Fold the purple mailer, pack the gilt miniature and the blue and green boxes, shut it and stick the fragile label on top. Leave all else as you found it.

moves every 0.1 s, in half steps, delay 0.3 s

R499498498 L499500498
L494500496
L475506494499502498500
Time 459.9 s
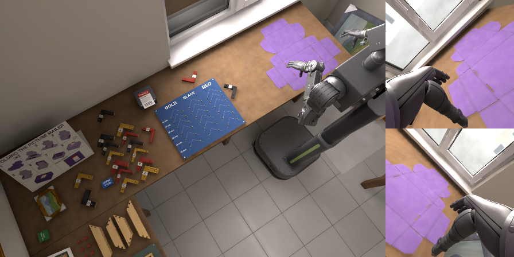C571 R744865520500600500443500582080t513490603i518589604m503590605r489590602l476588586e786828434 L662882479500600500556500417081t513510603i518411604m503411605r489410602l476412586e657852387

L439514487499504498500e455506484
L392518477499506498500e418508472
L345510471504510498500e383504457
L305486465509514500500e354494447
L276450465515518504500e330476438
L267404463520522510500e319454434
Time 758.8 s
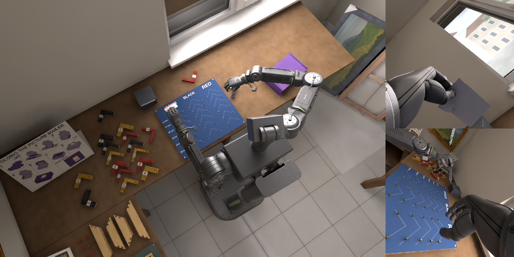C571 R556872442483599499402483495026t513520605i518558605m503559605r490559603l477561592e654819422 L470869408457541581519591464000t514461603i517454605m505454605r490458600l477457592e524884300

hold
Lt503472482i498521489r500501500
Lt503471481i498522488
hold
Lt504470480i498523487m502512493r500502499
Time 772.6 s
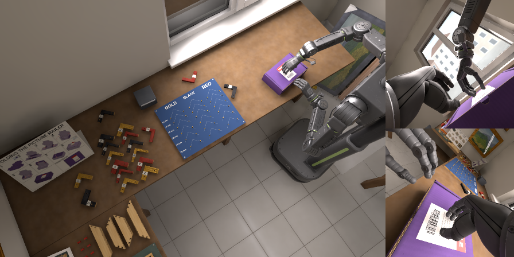C571 R657897485500600501410501456026t512520605i518559605m504558605r490559603l477561592e745831512 L664887459443547567531588464033t513483605i518438605m503437605r490438602l477435592e669880352

R513490485 L436468444t500514499i499490500m500487500r500487499e441452448
R523488474 L436468444500498500500i500493499r500492499l499492496e441446450
R528492469 L436466444r500496500
R527502472 L438466443498498501500t500501500r500498500
R518510481 L436466444
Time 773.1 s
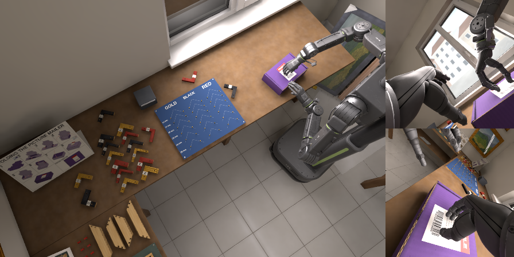C571 R658897483500600501410501456026t512520605i518558605m503559605r490559603l477561592e746832512 L651881447444549567532587463081t512509604i517414605m503412606r490413602l477416588e658871339

R510516489 L436466444497500499500
R505514496 L450472455
L469482472
L488492488500498500500
Rt501501500m500500501
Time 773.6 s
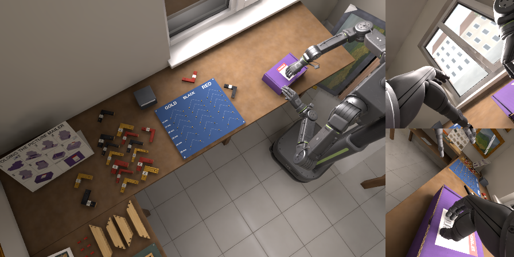C571 R661898479500600501410501456026t512519605i518558605m503559605r490559603l477561592e749832513 L638875435444550566532587462081t512511603i518411604m503411606r490410602l476412586e646857329

hold
hold
R504484498i500501501
R508458503t501498500i500504501m500504501r500503500l500503500
R528438518499504503500t500492499i500509500m500510500r500508500l500508500e540464519
R555432532497510508500t500486500i500513500m500514500r500512500l500513500e575456524
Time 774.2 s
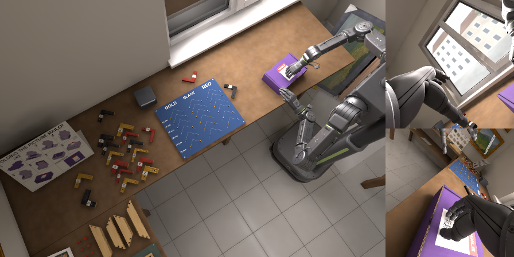C571 R661898479500600501410500456026t512519605i517558605m503558605r490559603l477561592e749832513 L635873433444550566533587462081t512510603i518411604m503411606r490410602l476412586e643852326

R582438548496516511500t500483500i500516500m500516500r500516499l501512499e609462522
R598444558495518513500t500482500i500517500m500516500r500517499l501511497e632466513
R605450564495520513500t500483498i500514499m500517499r500515500l500513494
R607452565493520514500i500510498
R607452565493520514500t500494499r500506500l499507497 L502500499
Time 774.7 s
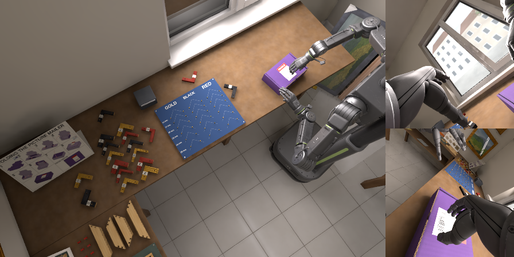C571 R668888483497600500409497460053t513507605i518573606m503573606r490572603l477574592e759826516 L635873433444550566533587462081t512510603i518411604m503411606r490410602l476412586e643852326

R607452565493520514500i500503499m500502500r500504500
R607452565494520516500
R602454563495518513500
R574468545498514510500
R542482524498508505500
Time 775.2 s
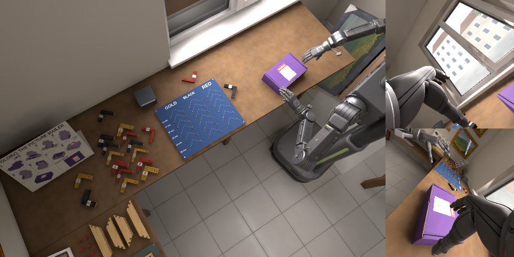C571 R689878496486599497405486473080t513489603i518589604m503590605r489589602l477588586e788820514 L635873433444550566533587462081t512510603i518411604m503411606r490410602l476412586e643852326

hold
hold
hold
hold
hold
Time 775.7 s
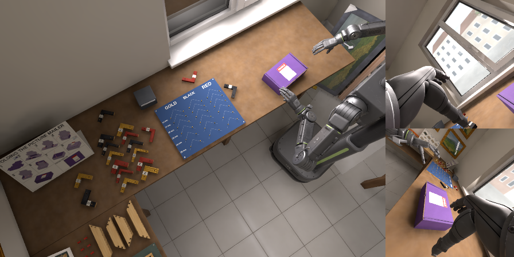C571 R703872504479598497404479482080t513490603i518589604m503590605r489590602l477587587e805815506 L635873433444550566533587462081t512510603i518411604m503411606r490410602l476412586e643852326

hold
hold
hold
hold
hold
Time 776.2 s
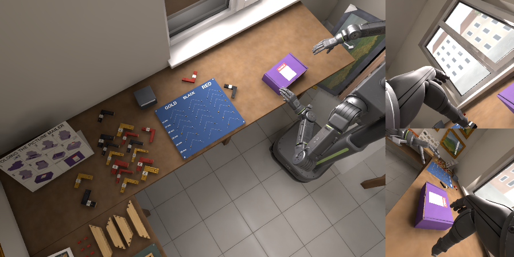C571 R703872505479598496404479482080t513490603i518589604m503590605r489590602l477587587e805815506 L635873433444550566533587462081t512510603i518411604m503411606r490410602l476412586e643852326

hold
hold
hold
hold
hold
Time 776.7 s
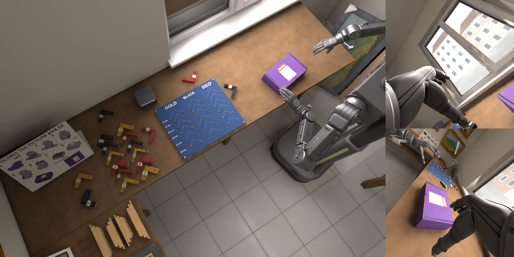C571 R703872505480598496404479482080t513490603i518589604m503590605r489590602l477587587e805815506 L635873433444550566533587462081t512510603i518411604m503411606r490410602l476412586e643852326

done
